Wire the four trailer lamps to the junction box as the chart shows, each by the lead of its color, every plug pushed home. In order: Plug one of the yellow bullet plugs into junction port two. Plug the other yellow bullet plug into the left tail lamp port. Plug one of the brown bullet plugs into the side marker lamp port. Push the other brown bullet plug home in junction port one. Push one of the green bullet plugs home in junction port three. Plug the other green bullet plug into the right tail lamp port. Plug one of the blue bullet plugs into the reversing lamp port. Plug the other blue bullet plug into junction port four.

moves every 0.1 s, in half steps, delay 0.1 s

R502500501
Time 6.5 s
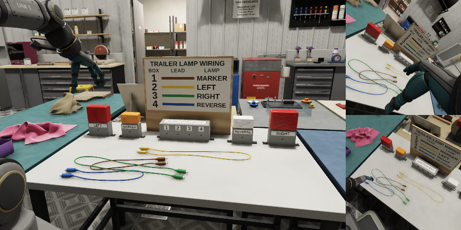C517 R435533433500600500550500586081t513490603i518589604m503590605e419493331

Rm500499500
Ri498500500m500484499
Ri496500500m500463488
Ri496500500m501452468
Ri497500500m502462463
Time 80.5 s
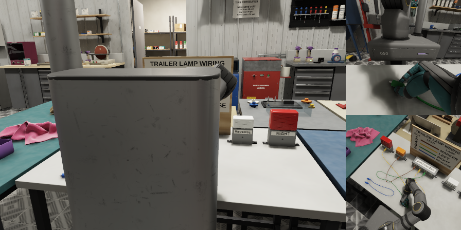C517 R506614439551577460438500421005t513526604i513549605m506537561e532531430

R504458506500498500500m500500497
R528432510500492500500t500510497i501491497m500500497
R568418515502480501500t501506498i501495498
R613426517503468499500t501507498i501493498m500500497
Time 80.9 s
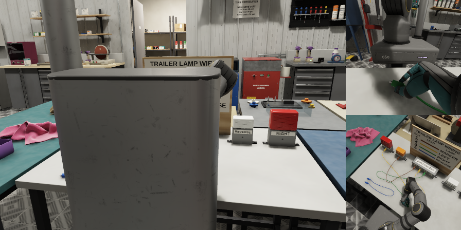C517 R508608440551577462440500420004t513526604i513549605m506537558e532528429

R644446520503458497500t501508498i501492498e523460449
R659464521503452497500t501509498i502491497m500500498e525472454
R665478523503448497500t501510497i502490496m500500498e526480457
R666486526504444495500t501511497i502489496m500500498e522482460
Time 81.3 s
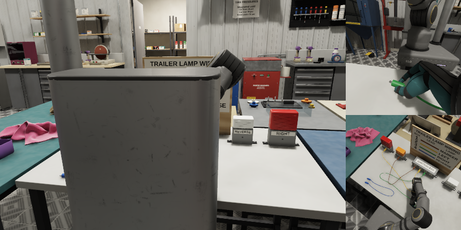C517 R530599444558577476459502409004t513526604i514549606m506537555e535521421

R664492529506442496500
R659494536506438496500m500501498
R655496541507434499500
R651498545507432499500
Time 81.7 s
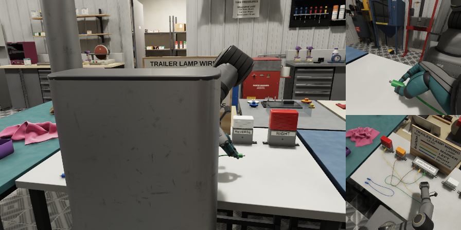C517 R556598449564577497488506401004t513527604i514549605m506538553e538518415

R646498550507428499500
R639498556507426499500e521494459
R633498561508424501500
R622498565508422501500
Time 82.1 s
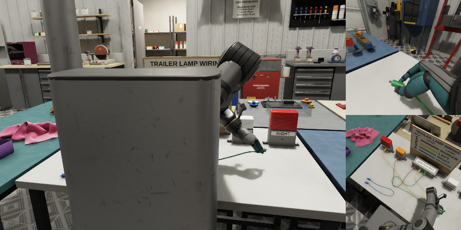C517 R578598457560577523526509404005t513527604i514549605m506538552e541516409

R614498568507420503500
R607500570507420503500
R600500571507418503500
R595502571508418506500
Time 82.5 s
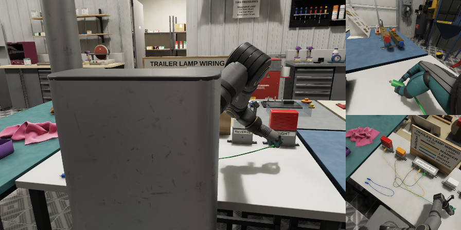C517 R598598470540577550566514426005t513527604i514549605m506538552e545517401

R591504571508416508500
R586512573506418507500e549556474
R577526578506424507500e553578489
R561538575505438504500
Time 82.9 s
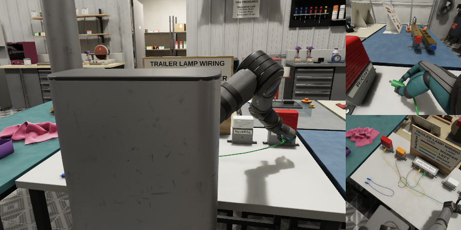C517 R611599482511577563590519462005t513526604i514549605m506538552e552524397

R541546566505458502500
R522542549504476500500
R508530532
hold
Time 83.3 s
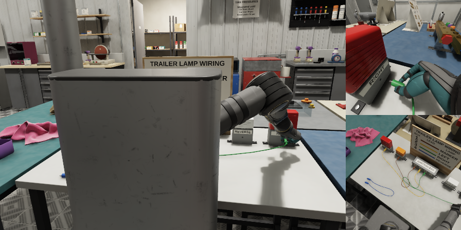C517 R615605490498576565596521479005t513526604i514549605m506538552e556534399

Rt502508498i501493498
R500502504500498500500t501505499i500496499m500499501
Rm500499502
Rm500499503
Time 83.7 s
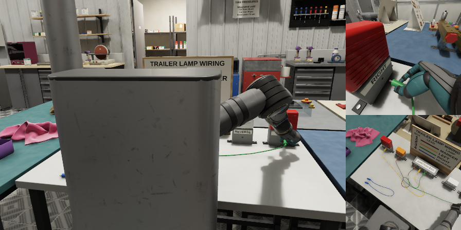C517 R615607491497575566596521480005t514526605i513550606m506538553e557536401

hold
hold
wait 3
R502500510497496501500
R504500521495492502500
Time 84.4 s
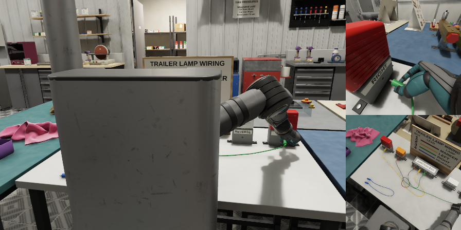C517 R615607492497575566596521481005t514526605i513550606m506537555e557536401

R505500528
R505500528
R503500523
R503500519
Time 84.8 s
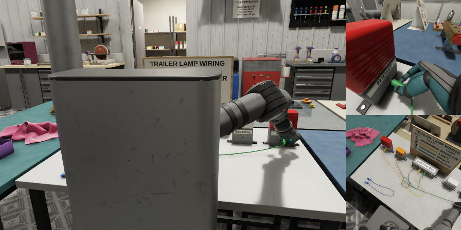C517 R616607496494577564596521483005t514526605i513550606m506537555e557539403

R503498512
hold
hold
Rt500506498i501494498
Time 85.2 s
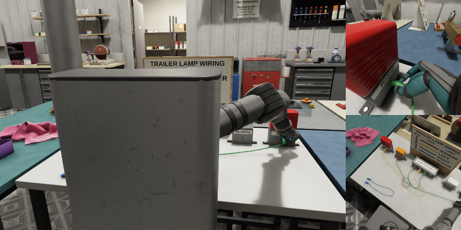C517 R617607497494577564596521483005t514526605i513550606m506537555e557541405

Rt500507498i501492498
Rt500508497i501491497m500500499
Rt500509497m500501498
R499500502t501510497i502490496
R498500504t501517494i503483493
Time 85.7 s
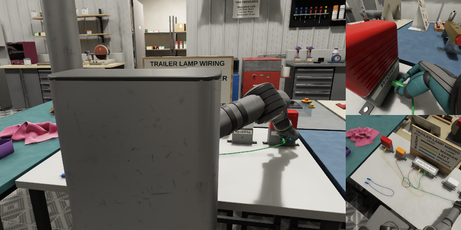C517 R617607497494577564596521483005t513526604i513549606m506537555e557541405

R499500506t503525490i505476488
R500500511t503526489i505475488
R498500514
R497498516498498495500i505475487m500500499
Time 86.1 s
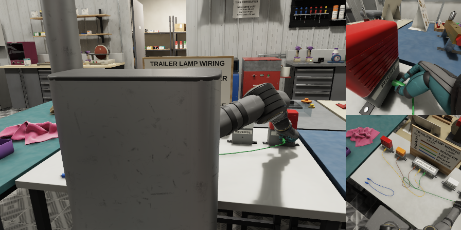C517 R617607498494577564596521483004t514527604i513549605m506538554e557541406

R495498515498498486500
R493498515495498476500
R493500515495498472500
R493502515494500469500
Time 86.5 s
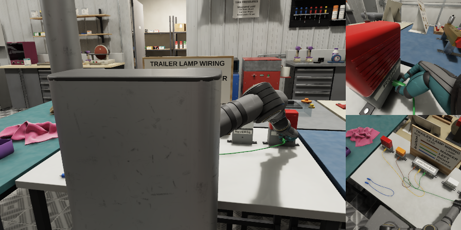C517 R617607498498578562597515483003t513528604i513549605m506538553e556541407

R492504514494500469500
R489504515495500467500
R488502517495498467500
R488500517495498467500
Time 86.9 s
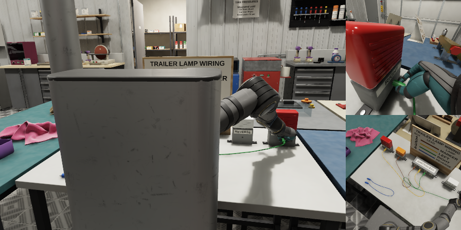C517 R617607499512580559598498482003t512528604i513549605m506538553e553538411

R491498516494498469500
R493500516496498470500
R495502515495498472500
R495504515496498474500
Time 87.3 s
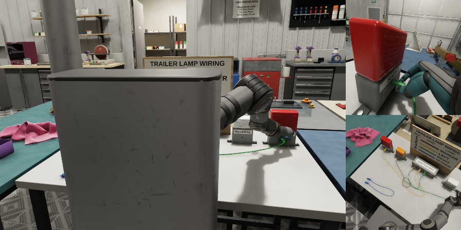C517 R616607499526578557597481483003t512528604i513549605m506538553e551537414

R496504514497498477500
R496504514499498488500
R496502514501498507500
R496500514503498517500
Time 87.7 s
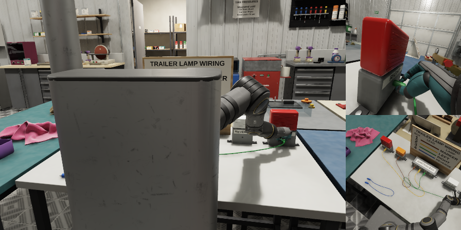C517 R616607500535576555593468484003t512528604i513549605m506538553e550538416

hold
hold
hold
hold
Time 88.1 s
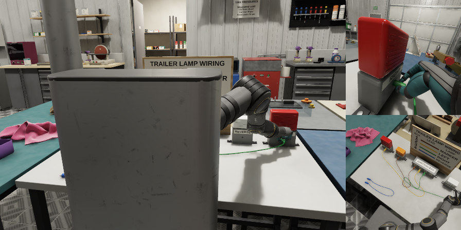C517 R616607500530577556595475483003t511528604i513549605m506538553e551538415

R497500507t505518493i504480491
R499500502t502506498i501493498
R500500500t500499500i500501500
Rt500499500i500501500
Rt500498500i500501500
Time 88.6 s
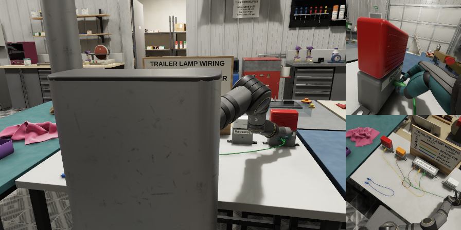C517 R616607500529577557596476484005t512527604i513551606m506538553e551537415

Rt500498500i500501500
Rt500494500i500506499m500500501
Rt501493500i500509499m500500502
Rm500499506
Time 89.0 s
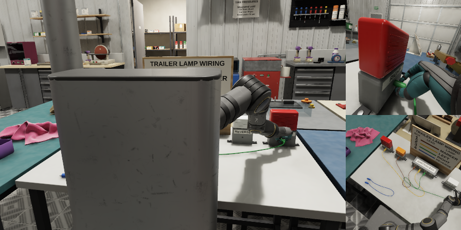C517 R616607500529577557596476484011t511523604i513555605m506538553e551537415

Ri500504500m500500505
R493486486499500502500m499500505e504482482
R484464462498498504500i500499500m499500505e502452461
R458446442494488508500t501500501e493416438
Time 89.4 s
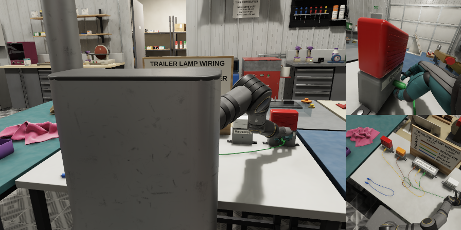C517 R616606499529577557596476484018t512519604i513561605m505537559e551537414

R424440431486476516500m500499503e476390426
R390452438479464523500
R365470449473458527500
R355486462469454530500
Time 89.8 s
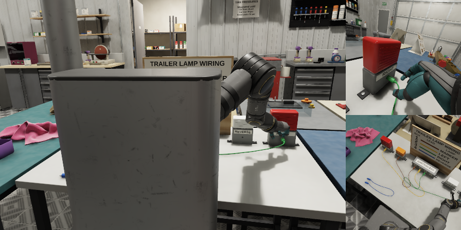C517 R604598490515583554599483498017t513519605i513560605m505536562e548522404

R351496471464452532500e438428472
R349498474460450530500e450446475
R348500478458450530500e469464471
R345500479457450527500
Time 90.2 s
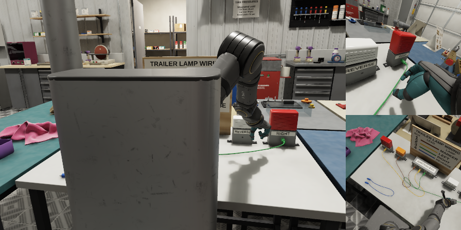C517 R580597484490592538597501524017t513519605i513560605m505536562e539510399

R345500479454452524500
R341500479454452519500
R336500480454454515500
R331500477457458509500
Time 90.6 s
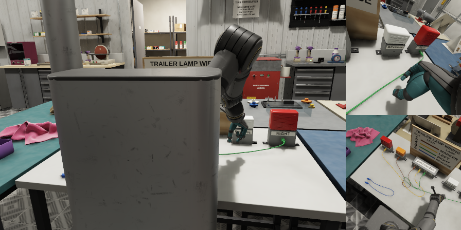C517 R555597480473596511587520545017t513519605i513560605m505536562e536506395

R327502475461462504500
R323500474468464499500
R322500473476466496500
R321500470487468494500
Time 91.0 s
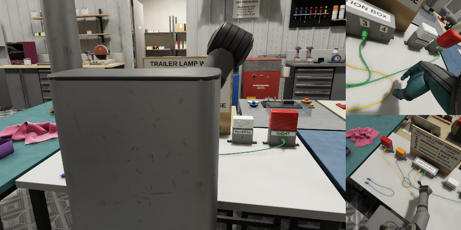C517 R528597476471595485576532557017t513519605i513560605m505536562e532505398

R321500469498470495500
R322500467510470498500
R325500466519470502500
R327500465525470507500
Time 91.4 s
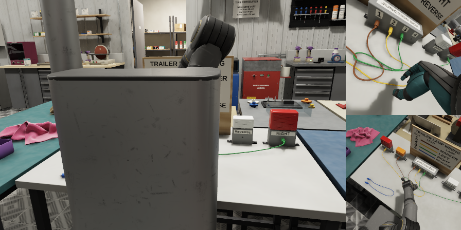C517 R500597471478595481567530569017t513519605i513560605m505536562e523501401

R330500464531468514500
R334502465535466520500
R337502467536464527500
R339504468536462532500
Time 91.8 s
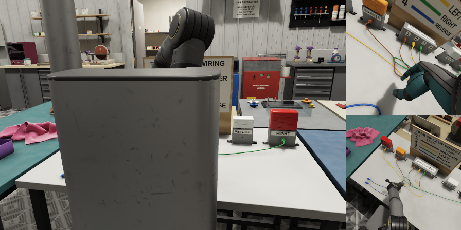C517 R473598466474596493552520583017t513519605i513560605m505536562e511496399

R342504467533462534500
R344506466531460538500e495518555
R344508468528460541500e527542602
R345512470527460543500e536570636
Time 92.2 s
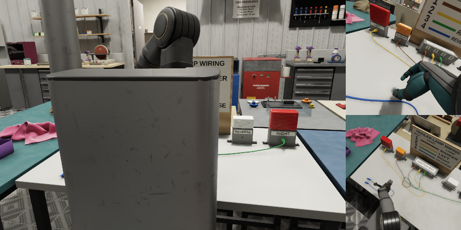C517 R448599461459591503531510595017t513519605i513560605m505536562e502495400

R345516475523462541500e521590649
R364522481519470535500
R391528489512478527500
R427528496508488517500
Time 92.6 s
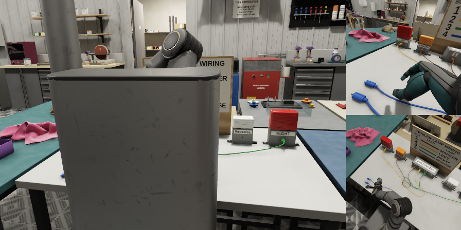C517 R423601457441581504510503599017t513519605i513560605m505536562e506507421

R459520499504494511500
R482512501
hold
hold
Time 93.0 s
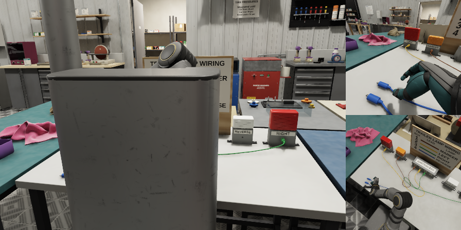C517 R416604457436577503506501600017t513519605i513560605m505536562e503515431

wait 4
R504498502
hold
hold
hold
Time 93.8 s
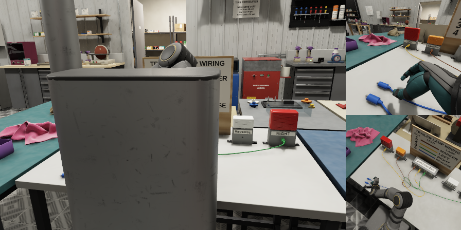C517 R416604457436577503506501600017t513519605i513560605m505536562e503516431

R486508502500498500500
R469520506500496500500
R453530507500494500500
R446534509502494501500t500501500i500498500
